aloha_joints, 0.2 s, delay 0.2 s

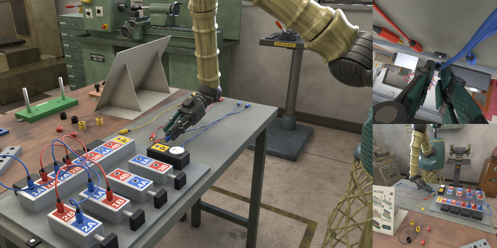R joints 140 38 -57 128 107 -83 6, 447 -641 57, 92 13 -38, -14 99 0, 14. Torso joints 636. Camera 1036 171 548, -57 -71 -42, -77 63 -1
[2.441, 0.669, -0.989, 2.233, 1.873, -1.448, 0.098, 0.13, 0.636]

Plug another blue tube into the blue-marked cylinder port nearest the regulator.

[2.403, 0.446, -1.054, 2.197, 1.705, -1.319, 0.310, 0.07, 0.635]
